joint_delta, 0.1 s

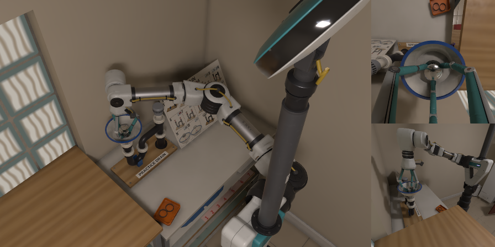R joints 109 11 -92 65 102 -95 -6, 708 -16 311, 2 0 -100, 49 87 1, 34, tips 0 -23 198, 23 14 200, -18 11 198. Torso joints 312. Base. Camera -141 495 1522, 44 -46 -77, -72 -69 0

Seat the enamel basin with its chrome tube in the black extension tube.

R496503490509501512504485t501517495i473480488m520489493 B500500500
